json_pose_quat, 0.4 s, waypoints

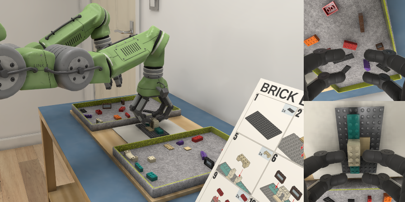R 563 21 39, 1 7 -100, -100 1 -1, 21, tips 18 -18 131, 18 18 131, -18 18 130, -18 -18 130. L 523 231 101, 22 -10 -97, 42 91 0, 24, tips 19 20 130, 18 -20 131, -18 -20 131, -18 20 131. Base. Camera 113 -865 425, 43 85 -31, 89 -45 1
{"right": {"position": [0.563, 0.021, 0.039], "rotation": [0.030, -0.705, 0.708, 0.019], "gripper": 0.021, "thumb": [0.018, -0.018, 0.131], "index": [0.018, 0.018, 0.131], "middle": [-0.018, 0.018, 0.130], "ring": [-0.018, -0.018, 0.130]}, "left": {"position": [0.523, 0.231, 0.101], "rotation": [0.118, 0.213, 0.969, -0.028], "gripper": 0.024, "thumb": [0.019, 0.020, 0.130], "index": [0.018, -0.020, 0.131], "middle": [-0.018, -0.020, 0.131], "ring": [-0.018, 0.020, 0.131]}, "base": [0.000, 0.000, 0.000]}

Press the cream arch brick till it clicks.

{"right": {"position": [0.562, 0.020, 0.052], "rotation": [0.003, -0.705, 0.709, 0.005], "gripper": 0.011, "thumb": [0.018, -0.013, 0.131], "index": [0.018, 0.013, 0.131], "middle": [-0.018, 0.014, 0.130], "ring": [-0.018, -0.013, 0.130]}, "left": {"rotation": [0.119, 0.210, 0.970, -0.027], "index": [0.018, -0.021, 0.131]}}
